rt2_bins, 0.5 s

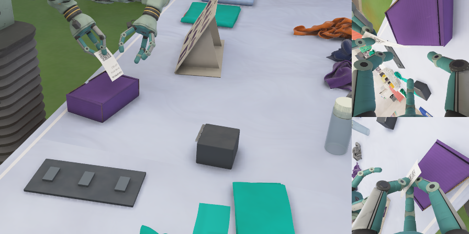R 534 26 996, 67 -9 -74, -74 3 -68, 0, tips 0 -9 145, 4 1 145, -5 1 145. L 626 98 977, -11 -70 -70, -12 71 -69, 79, tips 0 48 147, 41 -24 147, -41 -24 146. Base. Camera 1271 -1338 1656, -27 81 -51, 94 33 3

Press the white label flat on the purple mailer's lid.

0 129 128 127 128 128 128 182 128 128 128 128 128 128 128 128 128 129 128 127 128 128 128 112 128 128 128 128 128 128 128 128 128 119 133 116
